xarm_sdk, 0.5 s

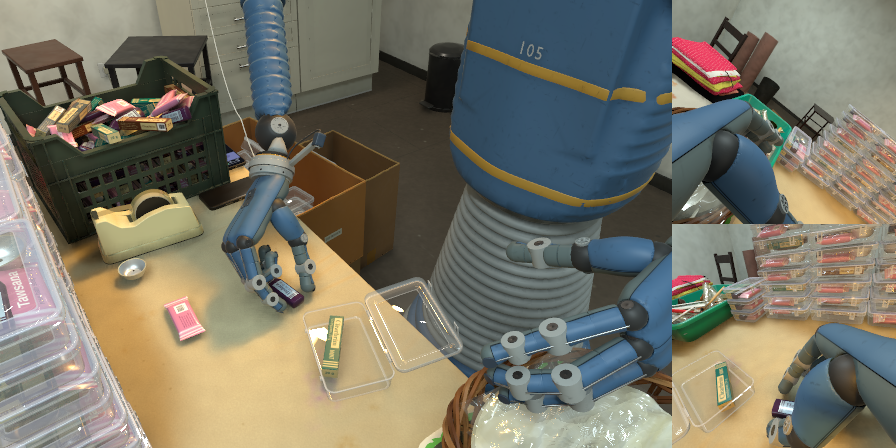R 699 -6 25, -12 60 -79, 98 18 -1, 25, tips 27 39 198, 33 111 200, 6 70 120, -18 65 106. L 603 377 262, 50 -77 -40, -83 -56 4, 154, tips 26 17 196, 37 -167 199, 7 -168 200, -22 -169 194. Camera 1022 617 703, -45 -66 -60, -82 57 0
right.set_servo_cartesian([699.1, -5.8, 24.9, -179.6, -37.7, 100.3])
right.set_gripper_position(140)
right.move_thumb(27.4, 39.3, 198.1)
right.move_index(32.8, 110.8, 199.8)
right.move_middle(6.2, 70.1, 120.0)
right.move_ring(-18.3, 64.6, 106.1)
left.set_servo_cartesian([603.2, 377.0, 262.0, 173.9, -66.0, -50.2])
left.set_gripper_position(850)
left.move_thumb(26.4, 17.3, 196.4)
left.move_index(37.1, -167.0, 198.5)
left.move_middle(7.0, -167.6, 199.6)
left.move_ring(-22.1, -168.6, 193.7)

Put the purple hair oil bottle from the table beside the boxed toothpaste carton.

right.set_servo_cartesian([698.7, -5.3, 23.3, -179.8, -37.6, 100.2])
right.set_gripper_position(75)
right.move_thumb(26.4, 51.2, 198.0)
right.move_index(34.6, 102.0, 199.9)
right.move_middle(4.7, 70.1, 120.0)
right.move_ring(-18.3, 64.6, 106.2)
left.set_servo_cartesian([603.3, 377.3, 261.8, 174.1, -66.1, -50.4])
